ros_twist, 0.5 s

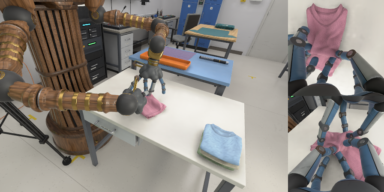R 669 -31 749, -41 73 -54, 77 -5 -64, 0, tips 0 -11 178, 45 0 179, 0 9 177, -48 0 179. L 674 69 752, -7 -10 -99, -82 57 0, 3, tips 0 11 179, 116 0 177, 1 -11 178, -115 0 177. Base. Camera 1063 -553 1231, -45 69 -57, 81 58 6

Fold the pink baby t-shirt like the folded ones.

right_twist: {linear: {x: 0.000, y: 0.000, z: 0.047}, angular: {x: -0.01, y: -0.05, z: 0.00}}
right_gripper: {position: 0.000}
right_thumb: {thumb_x: 0.000, thumb_y: 0.000, thumb_z: 0.000}
right_index: {index_x: 0.000, index_y: 0.000, index_z: 0.000}
right_middle: {middle_x: 0.000, middle_y: 0.000, middle_z: 0.000}
right_ring: {ring_x: 0.000, ring_y: 0.000, ring_z: 0.000}
left_twist: {linear: {x: 0.000, y: 0.001, z: 0.047}, angular: {x: 0.00, y: 0.00, z: 0.00}}
left_gripper: {position: 0.000}
left_thumb: {thumb_x: 0.000, thumb_y: 0.000, thumb_z: 0.000}
left_index: {index_x: 0.000, index_y: 0.000, index_z: 0.000}
left_middle: {middle_x: 0.000, middle_y: 0.000, middle_z: 0.000}
left_ring: {ring_x: 0.000, ring_y: 0.000, ring_z: 0.000}
cmd_vel: {linear: {x: 0.000, y: 0.000}, angular: {z: 0.000}}
